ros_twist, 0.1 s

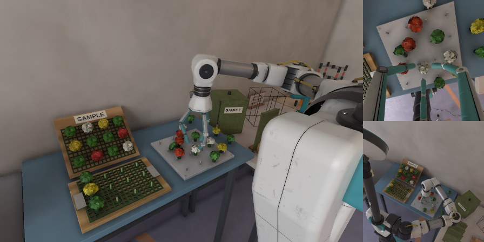R 473 -146 895, 0 0 -100, -71 -70 0, 51, tips 0 -32 199, 28 16 200, -27 16 199. Base. Camera -32 310 1345, 71 -53 -47, -57 -82 6

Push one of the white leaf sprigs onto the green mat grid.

twist: {linear: {x: -0.001, y: -0.004, z: -0.043}, angular: {x: 0.00, y: 0.00, z: 0.00}}
gripper: {position: 0.051}
thumb: {thumb_x: 0.000, thumb_y: 0.000, thumb_z: 0.000}
index: {index_x: 0.000, index_y: 0.000, index_z: 0.000}
middle: {middle_x: 0.000, middle_y: 0.000, middle_z: 0.000}
cmd_vel: {linear: {x: 0.000, y: 0.000}, angular: {z: 0.00}}
